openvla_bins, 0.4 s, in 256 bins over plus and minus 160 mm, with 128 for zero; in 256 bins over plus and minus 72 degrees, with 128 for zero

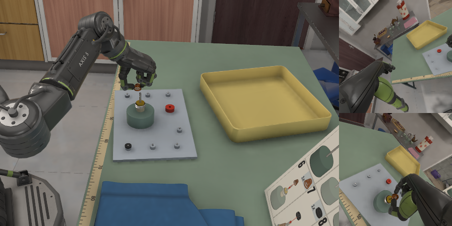R -81 -64 1038, -3 81 59, 93 -20 32, 9, tips 18 27 108, 19 57 109, 6 45 63, -10 42 56, -22 42 51. L -255 -388 1118, -4 81 59, -93 18 -32, 96, tips 15 12 123, 21 -106 124, 4 -106 125, -13 -107 122, -28 -104 102. Base. Camera 674, 4 -81 -59

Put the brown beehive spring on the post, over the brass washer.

128 130 128 128 128 128 0 128 128 128 128 128 128 128 128 128 128 128 128 128 128 128 128 128 128 128 128 128 255 128 128 128 128 128 128 128 128 128 128 128 128 128 128 128 128 128 128
